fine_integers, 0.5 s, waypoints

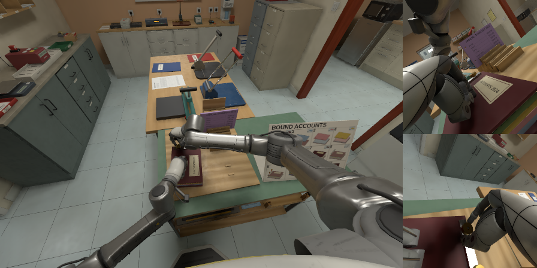R 654 21 941, -1 0 -100, 70 71 0, 16, tips 15 28 134, 17 72 134, 7 48 70, -11 46 62. L 535 -5 930, 53 -24 -81, -74 33 -58, 0, tips 22 -48 87, 19 -49 133, 7 -47 80, -11 -43 71. Base. Head -10 48. Camera 130 -14 1604, 66 -12 -74, -17 -98 0
65365,2084,94120,-11908,-29015,7,1604,1487,2785,13363,1662,7218,13445,730,4799,6972,-1067,4595,6218,53489,-512,92955,-14780,22772,-7313,0,2249,-4758,8661,1905,-4889,13316,664,-4730,8027,-1077,-4307,7134,0,0,0,-1740,8371

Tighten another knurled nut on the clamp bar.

65486,2109,94040,-2420,-31288,10,1600,1510,2711,13438,1742,7082,13408,731,4797,6984,-1069,4592,6227,53586,-300,92133,-14826,22814,-7139,0,2273,-4732,8680,2103,-3865,12828,663,-4730,8018,-1060,-4295,7118,-13,0,-3,-1764,8366
